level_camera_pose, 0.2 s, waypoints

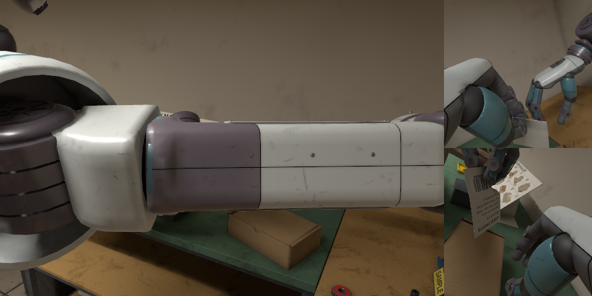R 276 454 901, -17 96 22, -53 -27 80, 31, tips 21 32 153, 30 84 155, 6 83 154. L 136 369 886, 60 79 10, -61 54 -59, 0, tips 21 -48 153, 30 -61 154, 6 -61 153. Base. Camera 1470, 1 34 94, 100 -3 0
R569614475483596522447473580031t500500500i500500500m500500500 L534592471560579510439554441000t500500500i500500500m500500500 B500500500

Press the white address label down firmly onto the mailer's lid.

R569617475483596522446473580031m500500501 L534596471561579510440554442000t502489497i499509497m501503499
